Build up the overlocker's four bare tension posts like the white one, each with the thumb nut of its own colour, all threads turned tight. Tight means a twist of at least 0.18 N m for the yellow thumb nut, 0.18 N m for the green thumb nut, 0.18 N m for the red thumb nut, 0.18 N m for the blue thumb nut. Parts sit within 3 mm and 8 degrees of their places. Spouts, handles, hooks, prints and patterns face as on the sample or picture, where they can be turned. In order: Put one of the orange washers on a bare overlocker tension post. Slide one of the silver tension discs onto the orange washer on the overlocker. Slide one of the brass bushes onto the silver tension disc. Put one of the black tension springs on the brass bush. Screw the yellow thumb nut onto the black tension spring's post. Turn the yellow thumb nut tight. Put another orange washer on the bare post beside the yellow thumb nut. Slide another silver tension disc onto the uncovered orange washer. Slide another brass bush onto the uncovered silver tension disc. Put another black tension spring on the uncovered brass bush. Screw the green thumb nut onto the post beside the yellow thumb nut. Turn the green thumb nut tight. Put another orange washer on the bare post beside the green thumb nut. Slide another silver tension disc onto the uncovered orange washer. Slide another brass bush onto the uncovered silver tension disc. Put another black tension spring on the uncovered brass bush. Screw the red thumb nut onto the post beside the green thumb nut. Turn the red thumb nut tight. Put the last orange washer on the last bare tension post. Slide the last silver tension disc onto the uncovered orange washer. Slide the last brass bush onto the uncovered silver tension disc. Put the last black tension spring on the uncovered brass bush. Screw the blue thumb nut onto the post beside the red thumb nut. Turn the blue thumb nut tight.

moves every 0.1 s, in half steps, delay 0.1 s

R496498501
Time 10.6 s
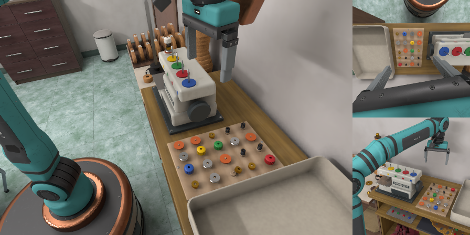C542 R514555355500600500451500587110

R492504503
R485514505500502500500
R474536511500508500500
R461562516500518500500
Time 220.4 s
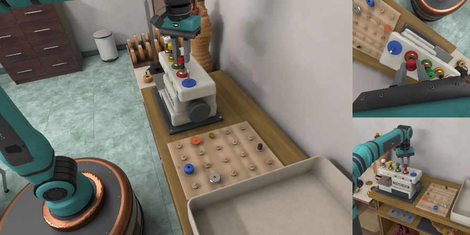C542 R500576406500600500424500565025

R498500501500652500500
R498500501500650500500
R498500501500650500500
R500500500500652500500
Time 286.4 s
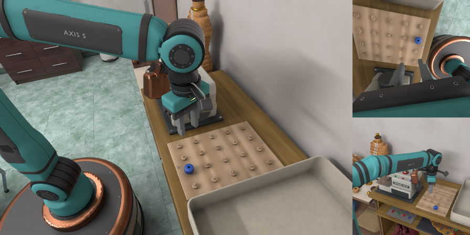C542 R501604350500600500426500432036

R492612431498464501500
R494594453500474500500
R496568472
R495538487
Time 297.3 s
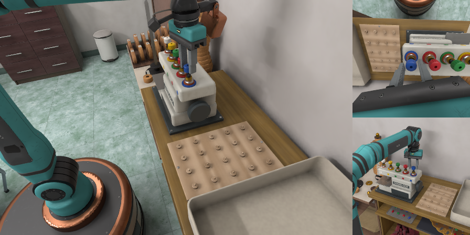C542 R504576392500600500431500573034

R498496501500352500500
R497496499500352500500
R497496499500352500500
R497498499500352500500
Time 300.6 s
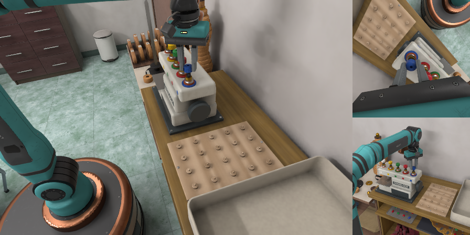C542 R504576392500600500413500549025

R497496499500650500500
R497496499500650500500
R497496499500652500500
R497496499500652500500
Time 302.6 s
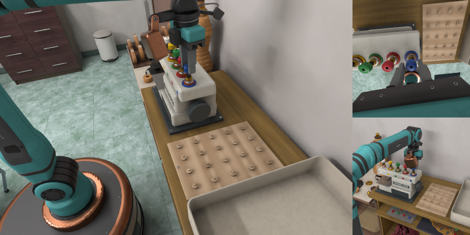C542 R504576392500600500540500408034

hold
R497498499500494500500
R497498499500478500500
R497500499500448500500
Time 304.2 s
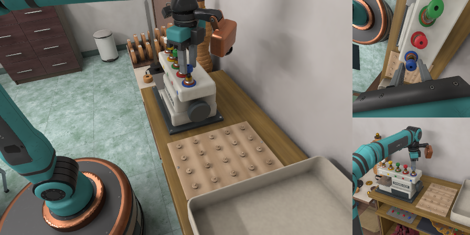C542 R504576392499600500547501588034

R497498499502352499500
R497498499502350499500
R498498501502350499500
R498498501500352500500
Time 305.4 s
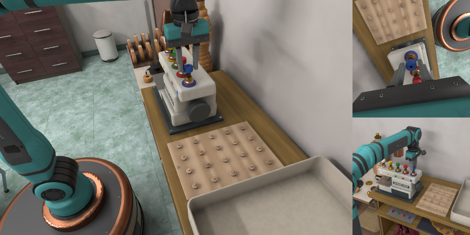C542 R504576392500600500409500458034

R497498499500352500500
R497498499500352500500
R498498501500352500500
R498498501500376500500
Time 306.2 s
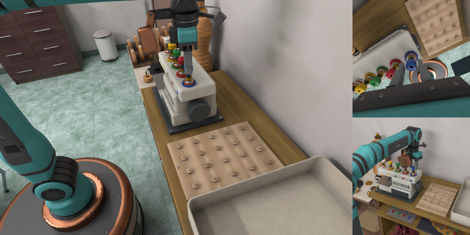C542 R504576392500600500504500400034

hold
R497496499500500500466
hold
hold
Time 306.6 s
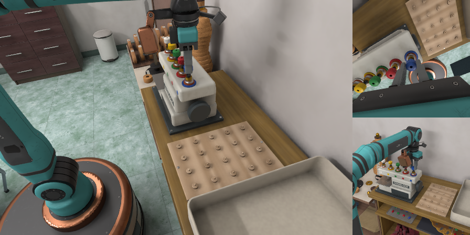C542 R504576392500600500504500400025

hold
R498498501500508500500
R498498501500542500500
R498498501500584500500
R498498501500620500500
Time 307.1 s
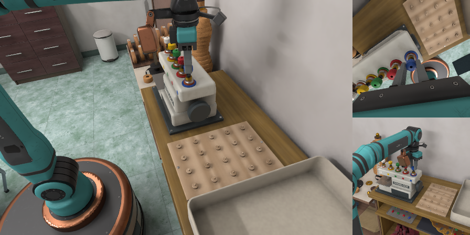C542 R504576392500600500485500401025

R498498501500638500500
R498496501500646500500
R497496499500648500500
R497496499500650500500
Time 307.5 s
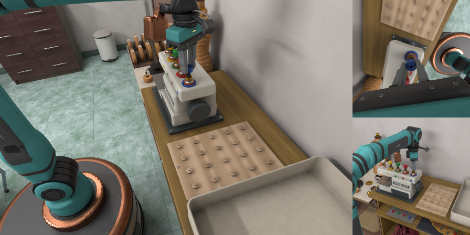C542 R504576392500600500420500440025

R497496499500650500500
R497496499500650500500
R497496499500650500500
R497496499500650500500
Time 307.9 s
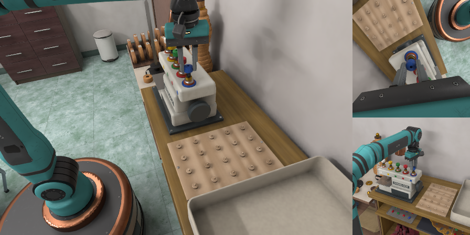C542 R504577392500600500402500520025

R497496499500650500500
R497496499500650500500
R497496499500652500500
R497496499500652500500
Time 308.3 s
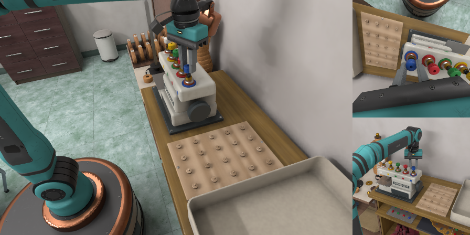C542 R504577392500600500449500586025

R497496499500650500500
R497496499500650500500
R498496501500650500500
R498496501500650500500
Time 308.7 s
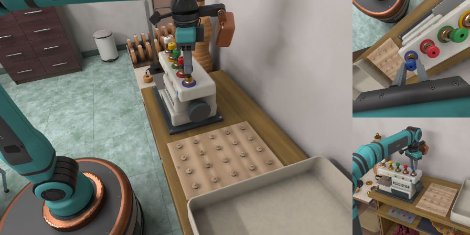C542 R504577392500600500530500595025

R498496501500650500500
R498496501500650500500
R498496501500650500500
R498496501500650500500
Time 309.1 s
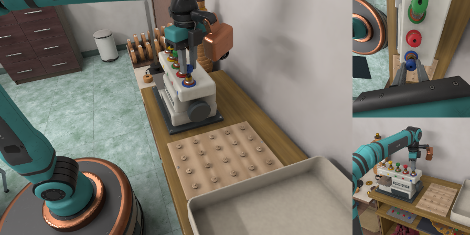C542 R504577392500600500591500542025

R498496501500652500500
R498496501500652500500
R498496501500650500500
R498496501500650500500
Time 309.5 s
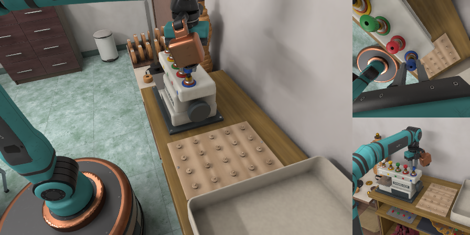C542 R504577392500600500592500460025

R498496501500644500500
R498496501500616500500
R498496501500580500510
R498496501500544500509
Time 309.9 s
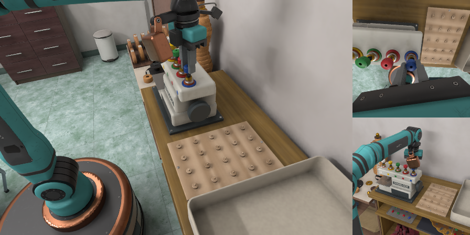C542 R504577392500600500546500411025

hold
hold
R497498499500500500500
R497498499500486500500
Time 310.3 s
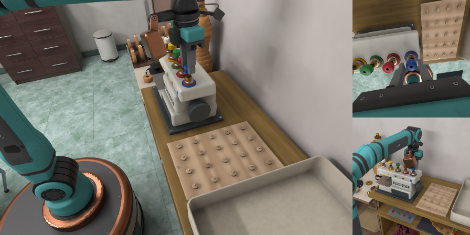C542 R504576392500600500538500408034

R497498499500466500500
R498498501500428500500
R498498501500392500500
R498498501500368500500
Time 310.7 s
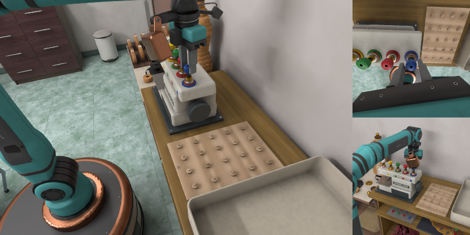C542 R504576392500600500565500424034

R497498499500356500500
R497498499500354500500
R497498499501352497500
R498498501501352497500
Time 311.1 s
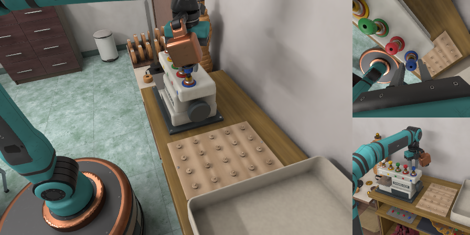C542 R504577392499600500600501495034

R496498501500352500500
R496498501500352500500
R498498501500352500500
R497498499502350499500
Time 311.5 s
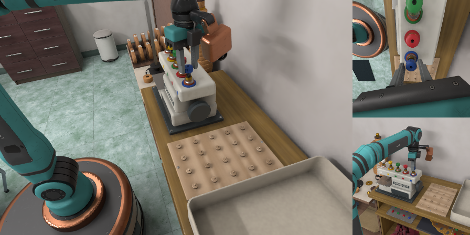C542 R504577392499600500572501570034

R497498499502350499500
R497498499502350499500
R497498499500352500500
R497498499499352498500
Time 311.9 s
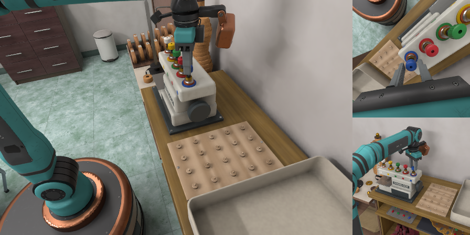C542 R504577392500600500496500600034

R498498501500352500500
R498496501502352499500
R498496501500352500500
R497498499500352500500
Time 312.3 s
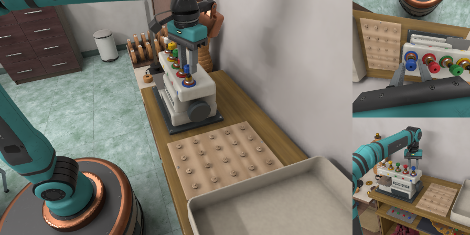C542 R504577392500600500424500565034

R497498499500352500500
R497498499500352500500
R498498501501352502500
R498498501501350502500
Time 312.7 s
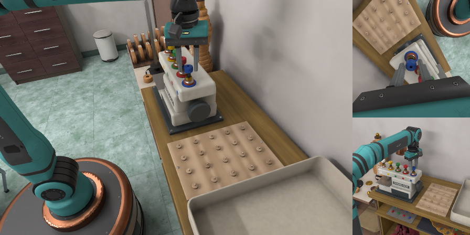C542 R504577392500600500401500488034

R498498501500350500500
R497498499500350500500
R497498499500352500500
R497498499500352500500
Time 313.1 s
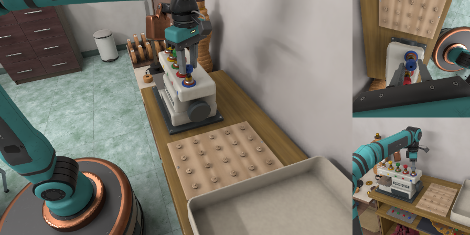C542 R504577392500600500442500419034

R498498501500360500500
R498496501500398500500
R498496501500442500500
hold
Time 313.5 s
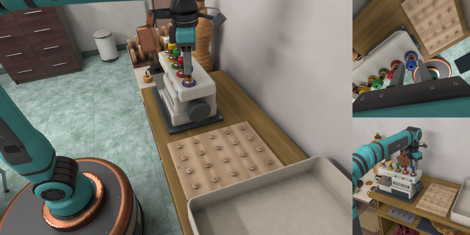C542 R504577392500600500501500400034

hold
hold
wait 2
R497498499500500500466
hold
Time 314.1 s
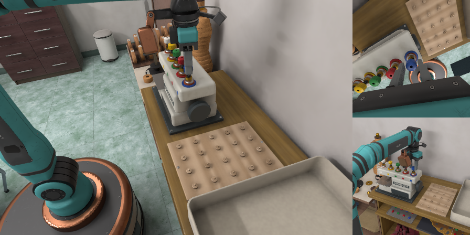C542 R504577392500600500504500400034

hold
hold
R498498501500522500500
R498498501500564500500
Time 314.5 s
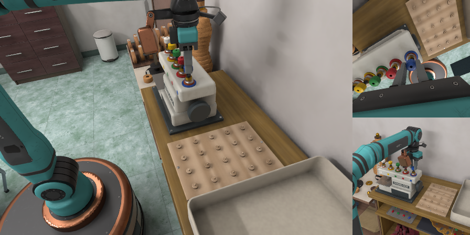C542 R504577392500600500503500400024

R498498501500604500500
R498498501500630500500
R498498501500642500500
R497498499500648500500
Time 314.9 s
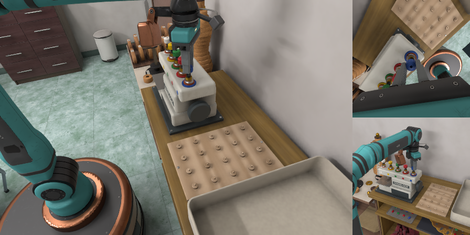C542 R504577392500600500450500413024

R497498499500650500500
R497498499500650500500
R497498499500650500500
R497498499500650500500
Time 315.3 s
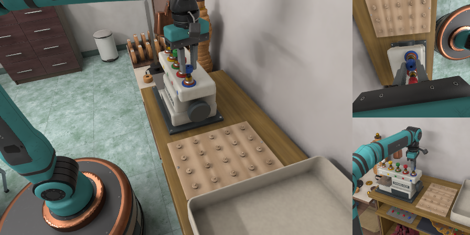C542 R504577392500600500402500478024

R497498499500650500500
R497498499500650500500
R497498499500650500500
R497498499500650500500
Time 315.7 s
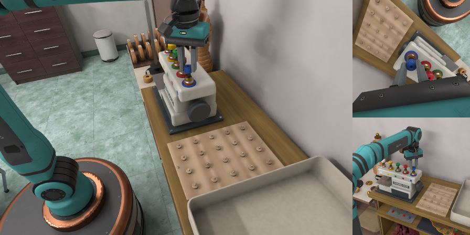C542 R504577392500600500418500558024

R497498499500652500500
R497498499500652500500
R497498499500650500500
R498498501500650500500
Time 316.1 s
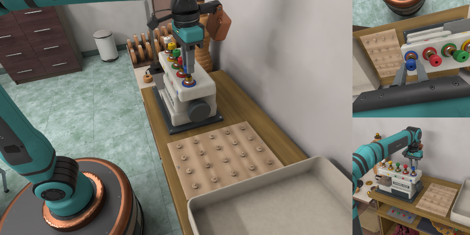C542 R504577392500600500489500599024

R498498501500650500500
R498498501500650500500
R498498501500650500500
R498498501500650500500
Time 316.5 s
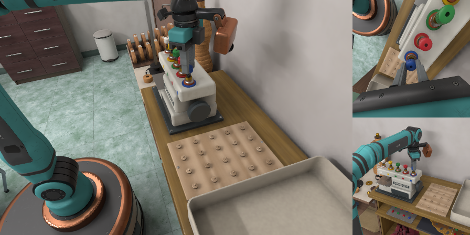C542 R504577392500600500566500575024

R498498501500650500500
R498498501500650500500
R498498501500652500500
R498496501500652500500
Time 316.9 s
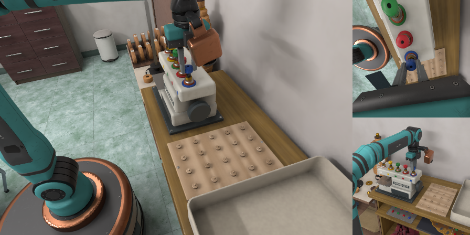C542 R504577392500600500600500501024

R498496501500650500500
R498496501500650500500
R498496501500632500500
R498496501500598500500
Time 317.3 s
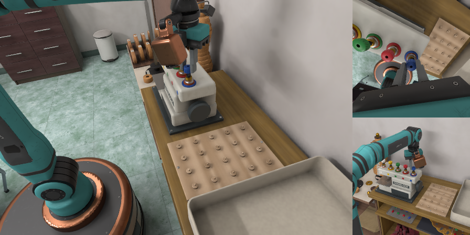C542 R504577392500600500568500427024

R498496501500560500510
R498496501500530500500
hold
hold
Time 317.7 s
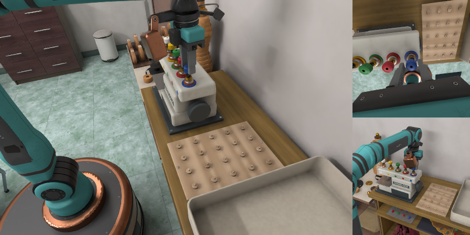C542 R504577392500600500539500408034

R497498499500494500500
R497500499500478500500
R497500499500450500500
R498500501500416500500
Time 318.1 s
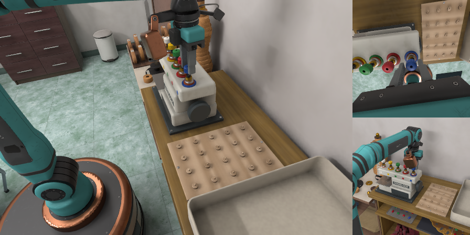C542 R504577392500600500544500410034

R498498501500388500500
R498498501499374498500
R497498499499368498500
R497498499500366500500
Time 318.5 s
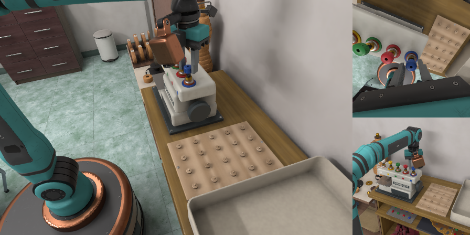C542 R504577392500600500587500450034

R497498499500366500500
R498498501500366500500
R496498501500366500500
R496496501500364500500
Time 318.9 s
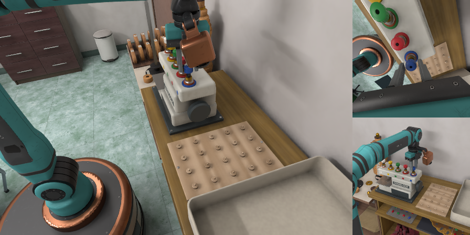C542 R504577392500600500597501523034

R497498499502364499500
R497498499502364499500
R497498499502366499500
R498498501500366500500
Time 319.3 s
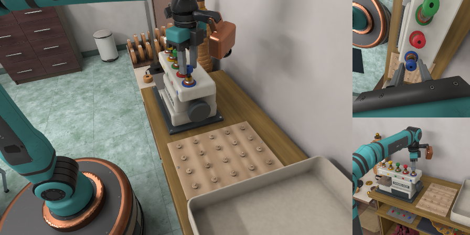C542 R504577392499600500555500583034

R498496501500366500500
R498498501500366500500
R497498499502366499500
R497498499502366499500
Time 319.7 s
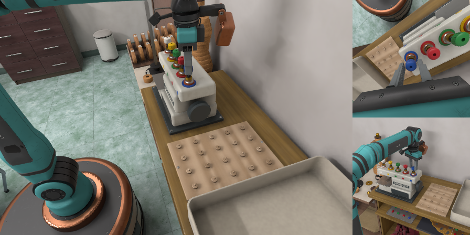C542 R504577392500600499484500599034

R497498499502388499500
R497498499500428500500
R498498501500464500500
hold
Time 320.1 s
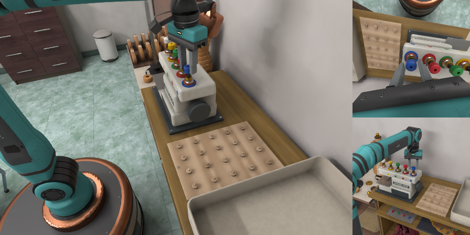C542 R504577392500600500433500574034

hold
hold
R497496499
R497496499500500500494
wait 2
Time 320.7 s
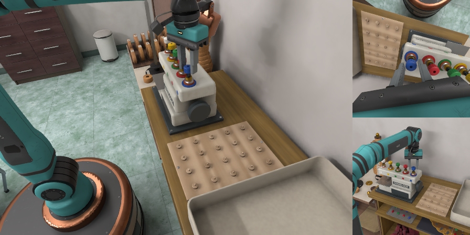C542 R504577392500600500431500572034

hold
hold
R498498501500500500494
hold
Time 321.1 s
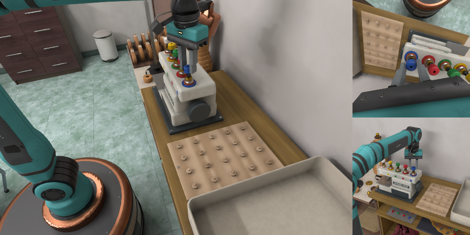C542 R504577392500600500431500572026

R498498501500500500494
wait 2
R498498501500508500500
R498498501500546500500
R498498501500590500500
R498498501500624500500
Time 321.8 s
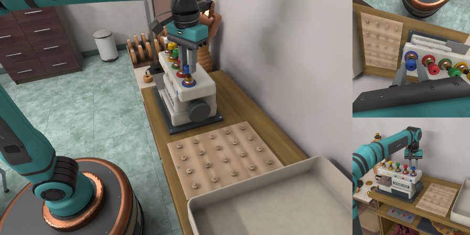C542 R504577392500600500440500580025

R498498501500640500500
R498498501499646498500
R498498501499648498500
R498498501500648500500
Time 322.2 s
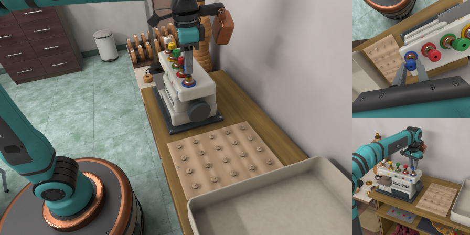C542 R504577392500600500512500599025

R498498501500648500500
R497498499500648500500
R497498499500648500500
R497498499500648500500
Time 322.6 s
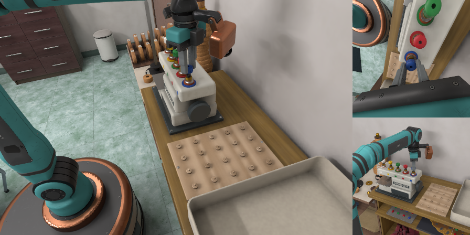C542 R504577392500600500581500558025

R498498501498644501500
R498498501498620501500
R498498501500594500500
R497498499500560500500
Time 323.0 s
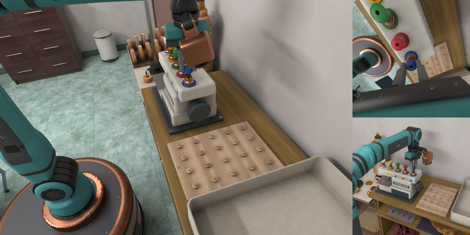C542 R504577392500600500599500489025

R497498499
R497498499500516500504
hold
hold
